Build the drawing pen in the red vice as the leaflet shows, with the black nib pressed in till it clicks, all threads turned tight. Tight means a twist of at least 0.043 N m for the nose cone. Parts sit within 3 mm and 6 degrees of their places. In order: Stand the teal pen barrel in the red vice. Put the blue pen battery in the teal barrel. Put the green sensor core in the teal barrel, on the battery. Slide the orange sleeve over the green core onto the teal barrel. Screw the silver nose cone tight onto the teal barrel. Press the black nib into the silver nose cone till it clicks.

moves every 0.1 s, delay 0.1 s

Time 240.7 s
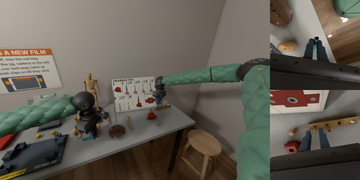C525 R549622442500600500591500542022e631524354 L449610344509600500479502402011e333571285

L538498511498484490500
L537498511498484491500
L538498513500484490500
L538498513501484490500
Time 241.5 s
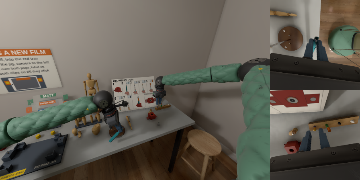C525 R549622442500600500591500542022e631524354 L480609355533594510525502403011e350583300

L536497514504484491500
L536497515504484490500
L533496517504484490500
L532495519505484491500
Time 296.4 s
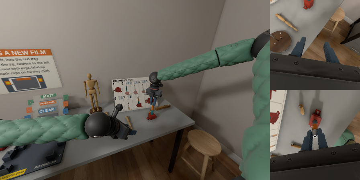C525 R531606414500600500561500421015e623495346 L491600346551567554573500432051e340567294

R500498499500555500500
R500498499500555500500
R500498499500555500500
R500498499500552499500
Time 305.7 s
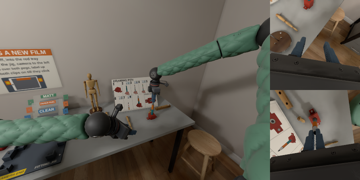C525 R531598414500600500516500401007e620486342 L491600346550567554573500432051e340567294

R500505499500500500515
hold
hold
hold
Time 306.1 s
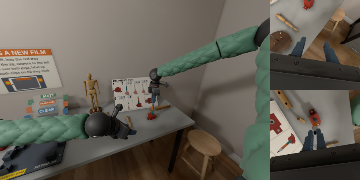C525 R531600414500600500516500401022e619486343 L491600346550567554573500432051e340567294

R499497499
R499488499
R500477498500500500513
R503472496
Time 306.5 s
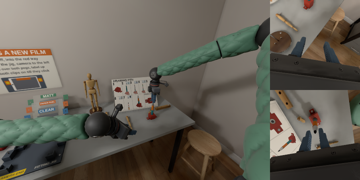C525 R531596414500600500516500401035e620485341 L491600346551567554573500432051e340567293

R506471493500500500516
R514467487
R521463482500500499509
R520467483
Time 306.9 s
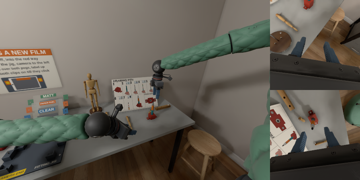C525 R537582409500600500516500401060e628483332 L491600346551567554573500432051e340567294

R514475486
R507487493500500500500
hold
hold
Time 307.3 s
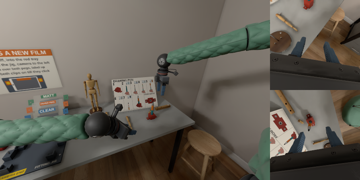C525 R540576406500600500516500401060e633483327 L491600347551567554573500432051e340567294

hold
hold
hold
R500498497
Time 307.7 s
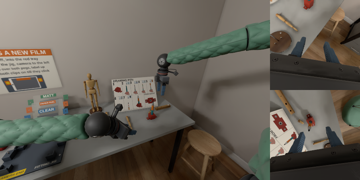C525 R541576406500600500516500401060e633483327 L491600346550567554573500432051e340567294

hold
R500498498
hold
hold
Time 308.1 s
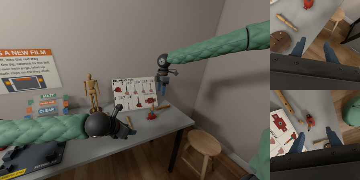C525 R541576406500600500516500401060e633483327 L491600347550567554573500432051e340567294

hold
hold
hold
hold
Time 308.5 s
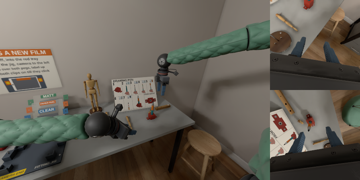C525 R541576406500600500516500401060e633483327 L491600347550567554573500432051e340567294

hold
hold
hold
hold
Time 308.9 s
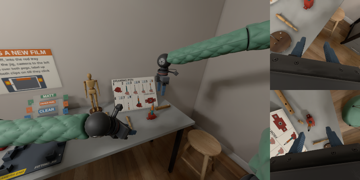C525 R541576406500600500516500401060e633483327 L491600347550567554573500432051e340567294

done
